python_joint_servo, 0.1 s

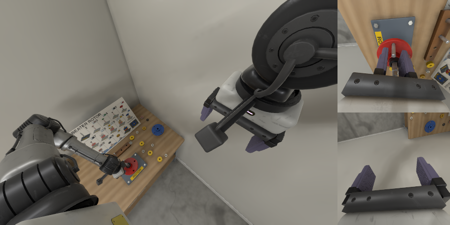R joints 133 14 -100 103 -49 83 -97, 379 27 742, 0 0 -100, 0 100 0, 94. L joints -17 70 -62 124 13 -55 59, 88 341 143, 0 0 -100, 25 97 0, 26. Torso joints 703. Base. Camera 213 47 960, 41 37 -83, 67 -74 0
right.servo_j([2.327, 0.239, -1.747, 1.792, -0.847, 1.456, -1.700])
right.gripper.move(0.094)
left.servo_j([-0.291, 1.220, -1.074, 2.172, 0.220, -0.953, 1.022])
left.gripper.move(0.026)
torso.move(0.703)
base.move(0.000, 0.000, 0.000)

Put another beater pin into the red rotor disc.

left.servo_j([-0.354, 1.341, -1.038, 2.188, 0.224, -0.849, 1.160])
